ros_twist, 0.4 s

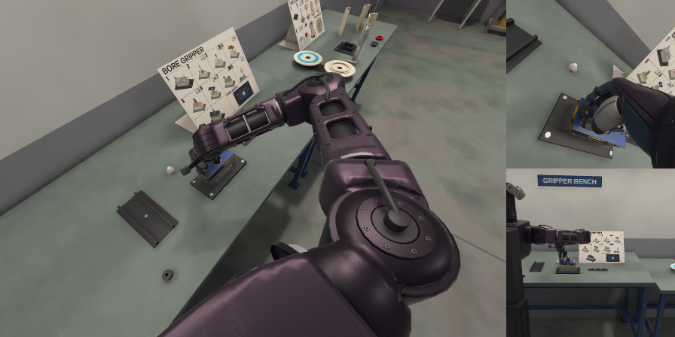R 485 -124 98, -10 0 -99, 99 7 -10, 18, tips 11 22 104, 21 53 105, 4 52 105, -9 34 52, -17 33 47. Base. Camera 108 -46 618, 45 -33 -83, -60 -80 0

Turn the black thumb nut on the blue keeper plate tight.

twist: {linear: {x: 0.000, y: 0.000, z: 0.000}, angular: {x: 0.01, y: 0.00, z: -0.27}}
gripper: {position: 0.003}
thumb: {thumb_x: 0.000, thumb_y: 0.000, thumb_z: 0.000}
index: {index_x: 0.000, index_y: 0.000, index_z: 0.000}
middle: {middle_x: 0.000, middle_y: 0.000, middle_z: 0.000}
ring: {ring_x: 0.000, ring_y: 0.000, ring_z: -0.004}
little: {little_x: -0.002, little_y: 0.003, little_z: -0.005}
cmd_vel: {linear: {x: 0.000, y: 0.000}, angular: {z: 0.000}}
